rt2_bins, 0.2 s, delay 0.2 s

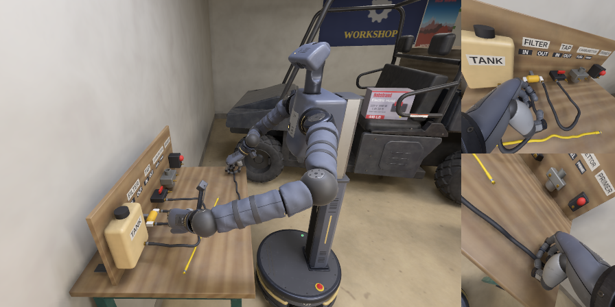R 411 -42 6, 2 -10 -99, 98 19 0, 0, tips 18 38 106, 19 55 110, 7 45 63, -10 43 56, -22 42 51. L 567 415 116, -2 -76 -64, -100 3 0, 11, tips 18 -29 107, 17 -66 108, 7 -43 75, -10 -40 66, -21 -39 59. Base. Camera 375 1025 655, 4 -90 -44, -100 -3 -2

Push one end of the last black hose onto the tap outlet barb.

0 128 128 127 128 128 128 254 128 128 128 128 128 128 128 128 128 128 128 128 128 128 128 128 128 128 128 128 128 227 128 128 128 128 128 128 128 128 128 128 128 128 128 128 128 128 128 128
